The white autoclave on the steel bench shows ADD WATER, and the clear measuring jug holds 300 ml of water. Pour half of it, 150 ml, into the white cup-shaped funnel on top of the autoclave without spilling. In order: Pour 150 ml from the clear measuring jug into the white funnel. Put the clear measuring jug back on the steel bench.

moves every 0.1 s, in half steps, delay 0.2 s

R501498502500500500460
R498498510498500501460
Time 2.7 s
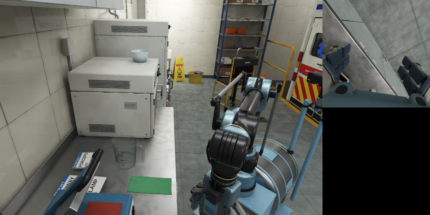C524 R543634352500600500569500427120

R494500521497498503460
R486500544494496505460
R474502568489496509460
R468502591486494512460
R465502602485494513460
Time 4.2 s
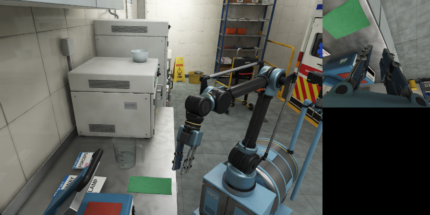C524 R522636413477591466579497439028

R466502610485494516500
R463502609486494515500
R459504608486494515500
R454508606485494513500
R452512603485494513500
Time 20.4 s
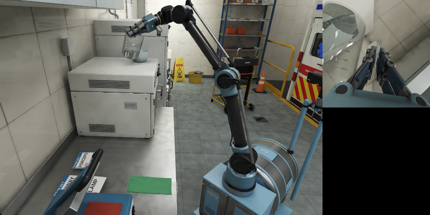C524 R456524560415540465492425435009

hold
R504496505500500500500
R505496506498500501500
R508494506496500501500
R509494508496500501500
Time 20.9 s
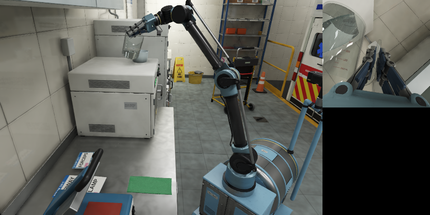C524 R456524560415539465492424435009

R511492509496500501500
R511492509493500501500
R514492509493500501500
R514494509493500501500
R512492511491500502500
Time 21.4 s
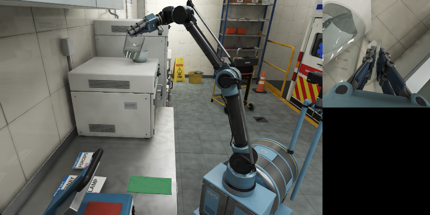C524 R458523561415537462492420440009

R511492512491500502500
R512492514491500502500
R512492514493500501500
R509492511491500502500
R506492510490500501500
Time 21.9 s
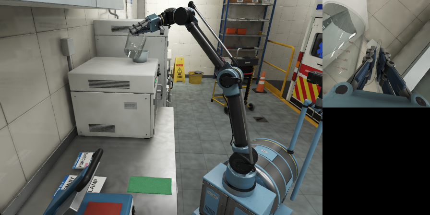C524 R460522564414532459494416447009

R505492512491500502500
R505492514493500501500
R505492512493500501500
R503492513493500501500
R502492511494500502500
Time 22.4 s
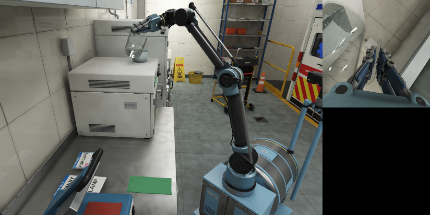C524 R461521566414528457494411454009

R504492510494500502500
R505494509493500501500
R505494509493500501500
R504494510496500501500
R502494509496500501500
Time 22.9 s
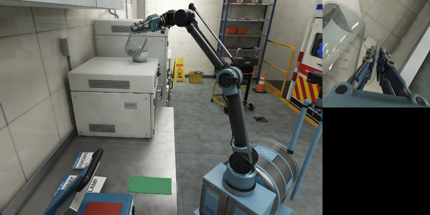C524 R461520568414524455495408460009

R502494509496500501500
R504494507496500501500
R504494507
R504494507498500501500
R504494505498500501500
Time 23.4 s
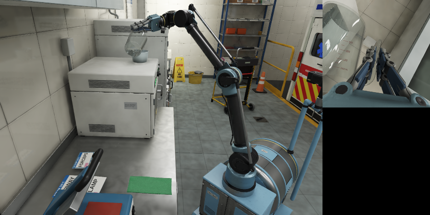C524 R461519569414522454496407464009

R504494505497500500500
hold
R502496506498500501500
hold
hold
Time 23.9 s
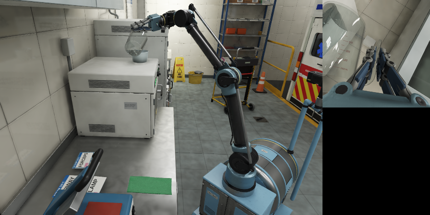C524 R462518570414521453495406465009

hold
hold
R503500500503500500500
R502502496504500499500
R501504492507500499500
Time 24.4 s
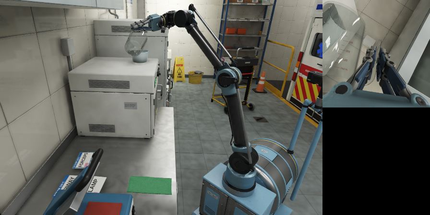C524 R462518570414521454496406466009

R501506489511500498500
R502506487514500498500
R501508486517500498500
R500508484517500498500
R500506484517500498500
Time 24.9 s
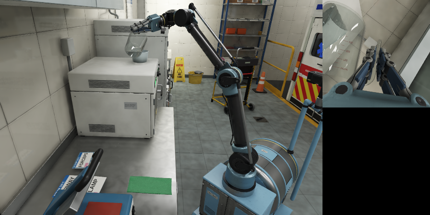C524 R461520567414526456495410457009

R501504489514500498500
R501502492513500499500
R502502493510500499500
R503500495507500499500
hold
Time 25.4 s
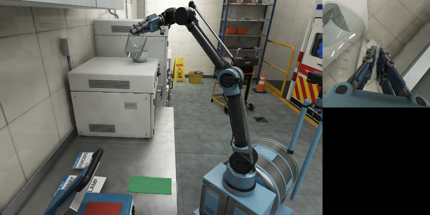C524 R461522563415533460494417445009

hold
hold
hold
hold
R504498505
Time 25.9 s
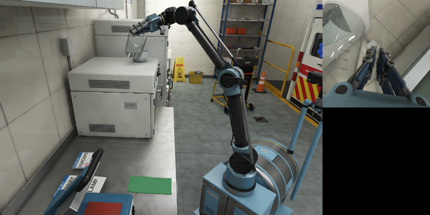C524 R461522562415534461493418443009

hold
hold
hold
hold
hold
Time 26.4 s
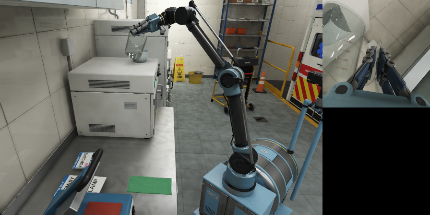C524 R461522562415534461493418443009

hold
hold
hold
hold
hold
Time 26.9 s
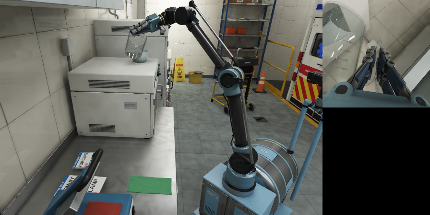C524 R461522562415534461493418443009

hold
hold
hold
hold
hold
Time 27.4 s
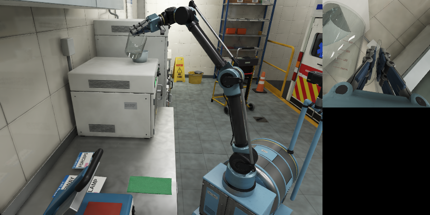C524 R461522562415534461493418443009

hold
hold
hold
hold
hold
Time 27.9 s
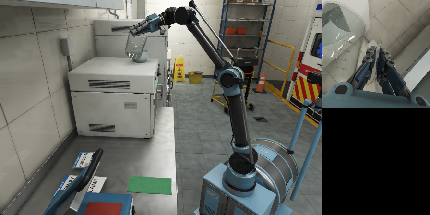C524 R461522562415534461493418443009

hold
hold
hold
hold
hold
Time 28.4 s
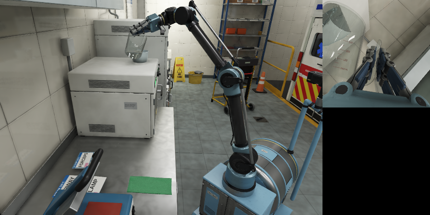C524 R461522562415534461493418443009

hold
hold
hold
hold
hold
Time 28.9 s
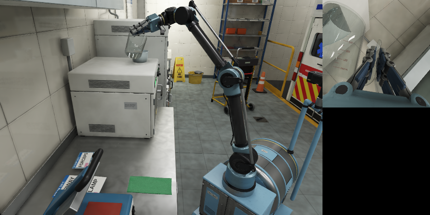C524 R461522562415534461493418443009

hold
hold
hold
hold
hold
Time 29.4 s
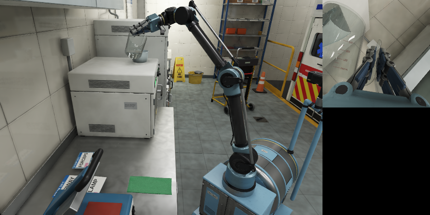C524 R461522562415534461493418443009

hold
hold
hold
hold
hold
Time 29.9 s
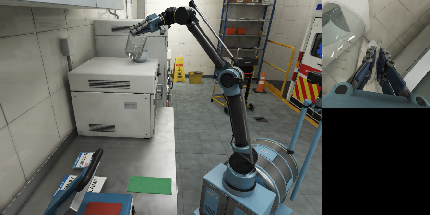C524 R461522562415534461493418443009

hold
hold
hold
hold
hold
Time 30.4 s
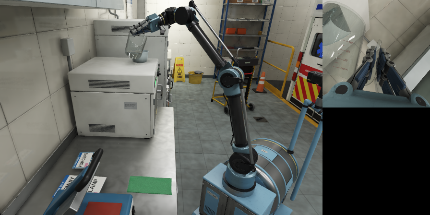C524 R461522562415534461493418443009

hold
hold
hold
hold
hold
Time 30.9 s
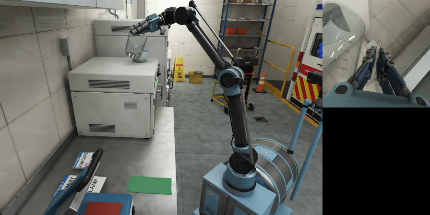C524 R461522562415534461493418443009

hold
hold
hold
hold
hold
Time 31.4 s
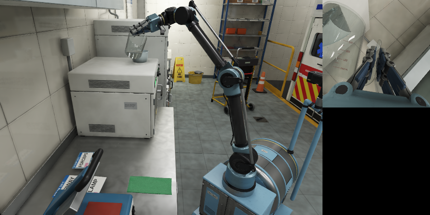C524 R461522562415534461493418443009

hold
hold
hold
R503498495503500500500
R504496483
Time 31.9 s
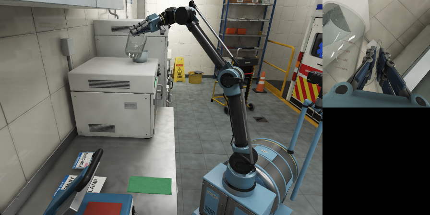C524 R461522562415534461493418443009

R506496461507498499500
R507496441509498498500
R510496417514496498500
R512494402517492498500
R513498393523488499500
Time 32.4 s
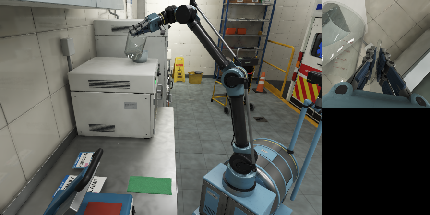C524 R461522552415537462493421439009

R513500390526484499500
R513504388526482499500
R512508389527480500500
R516512391528476502500
R516518393528474502500
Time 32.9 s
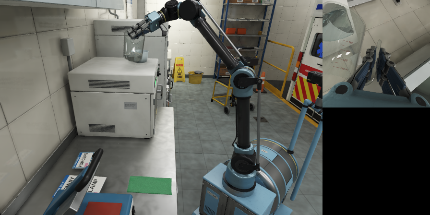C524 R464523523420546461501436423009

R514526397530474503500
R514536400531474505500
R516546409529472506500
R516556417527472506500
R516566427525470507500
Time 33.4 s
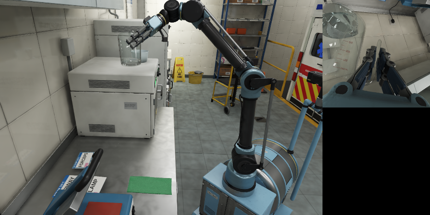C524 R467531495428554457522459411009

R516576433526470509500
R515584444525470510500
R515590450525470510500
R517596456522468510500
R516600460520468511500
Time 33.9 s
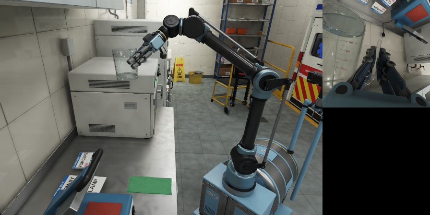C524 R470551476435558451548482414009

R515604466518470511500
R516606470515470511500
R516606473512472508500
R513606475509472508500
R513606478507474505500
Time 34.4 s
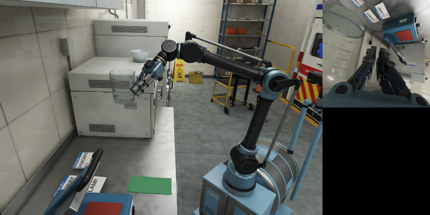C524 R474579466443559443571499430009

R514606483505476503500
R512608484504478502500
R512608484503480500500
R511608485503484500500
R511608488503486500500
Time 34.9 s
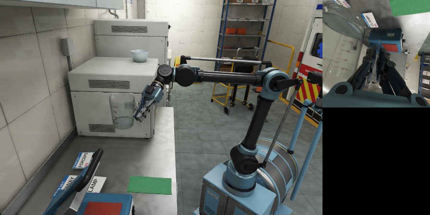C524 R476608459455560433585504447009

R511608491501488502500
R510608494501492502500
R507606496
R506602498503498500500
R504586499
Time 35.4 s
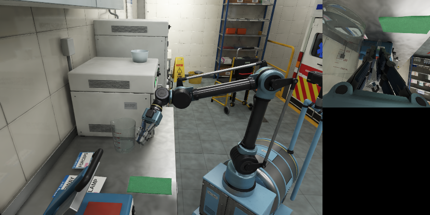C524 R478638456463559429590504456009

R504568499
R504546502
R503530503
R503516503
R503508503
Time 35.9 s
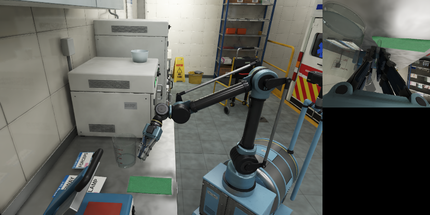C524 R479658455463560429590504457009

R503502503
hold
hold
R501498502500500500519
hold
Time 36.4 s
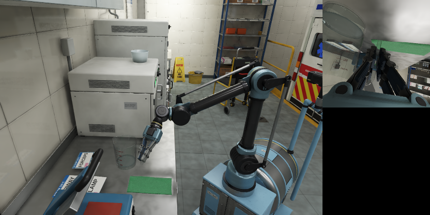C524 R479660455463560429590504457009

hold
hold
hold
R505492509
R509486516
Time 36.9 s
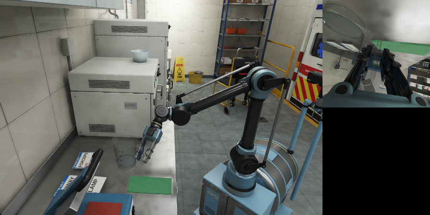C524 R479660455463560429590504457028

R515474529
R521464543
R529454554
R531448560
R529450557
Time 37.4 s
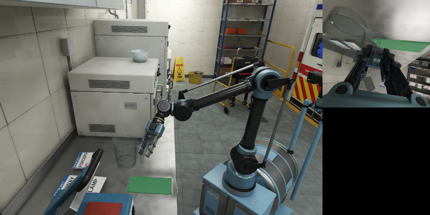C524 R482654462463560429590504457028

R526458549
R519472534
R511482522
R505490512
hold
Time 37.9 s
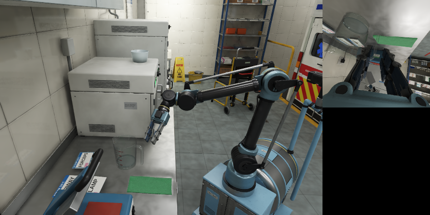C524 R488644473463560429590504457028

hold
hold
hold
hold
R501498502
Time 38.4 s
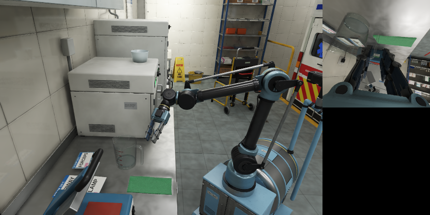C524 R489643474463560429590504457028

hold
hold
R501498502
hold
hold
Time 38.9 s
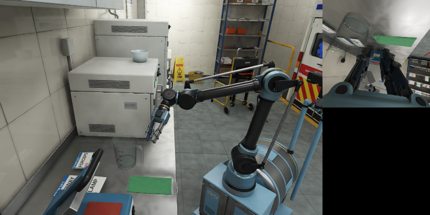C524 R489643474463560429590504457028

hold
hold
hold
hold
hold
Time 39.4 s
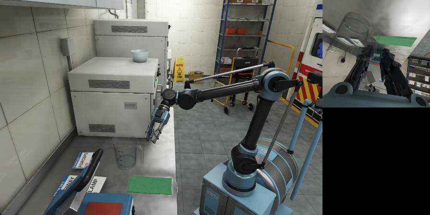C524 R489643474463560429590504457028

hold
hold
hold
hold
hold
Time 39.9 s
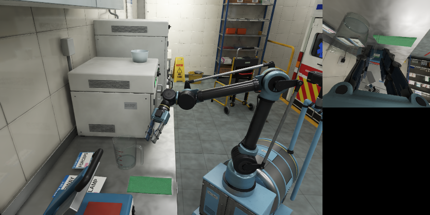C524 R489643474463560429590504457028

hold
hold
hold
hold
hold
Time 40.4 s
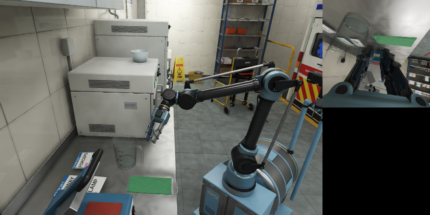C524 R489643474463560429590504457028

done
